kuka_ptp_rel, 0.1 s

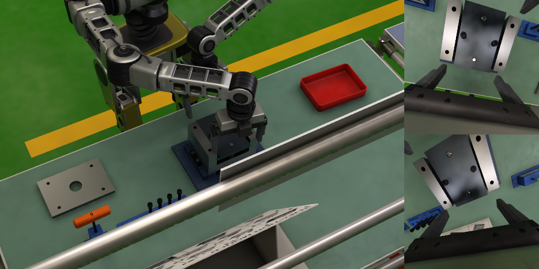R joints 99 10 -96 55 -80 92 -119, 563 -70 1079, 0 0 -100, 28 96 0, 110. L joints 114 4 -108 97 -81 71 -96, 411 -53 1060, 22 -2 -97, -10 -99 0, 110. Torso joints 476. Base. Camera 1295 -699 2374, -49 35 -80, 56 83 2

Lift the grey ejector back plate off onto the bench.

R: PTP_REL {A1 -0.46, A2 -0.13, A3 -0.10, A4 -0.08, A5 -0.29, A6 -0.29, A7 -2.74}
L: PTP_REL {A1 -0.02, A2 0.05, A3 -0.01, A4 0.01, A5 -0.01, A6 -0.02, A7 -0.04}
